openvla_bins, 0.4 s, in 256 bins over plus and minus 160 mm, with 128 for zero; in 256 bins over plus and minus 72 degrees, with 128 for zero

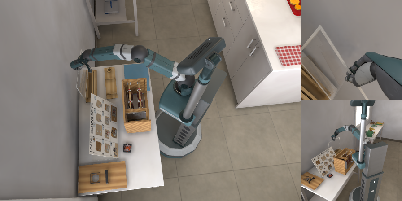R -517 -232 1578, -7 14 99, -99 8 -8, 0, tips 16 40 124, 21 52 125, 3 52 125. Base. Camera 2426, 1 -40 -92

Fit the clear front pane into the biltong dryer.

130 123 116 128 128 128 0 128 128 128 128 128 128 128 128 128 128 128 128
